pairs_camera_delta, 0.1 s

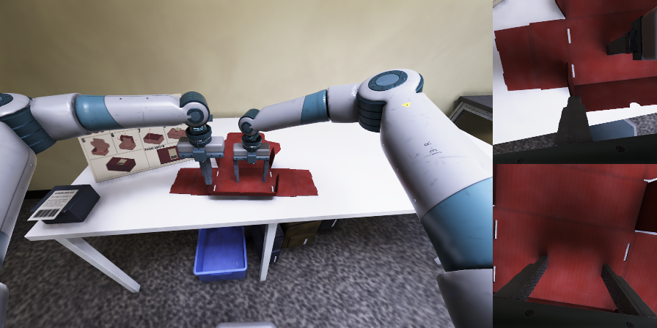R 19 61 741, 0 75 66, 100 -1 0, 100. L -131 56 619, 0 75 66, 100 -1 1, 0. Base. Head -1 41. Camera 545, 0 -76 -65

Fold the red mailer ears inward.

R: position x=+2 y=+11 z=+7 rotation rx=-0.4 ry=+1.1 rz=-1.6 grip=+1 | L: position x=-1 y=+30 z=-21 rotation rx=-1.0 ry=+0.0 rz=+0.1 | base forward=+0 left=+0 turn_left=+0.0
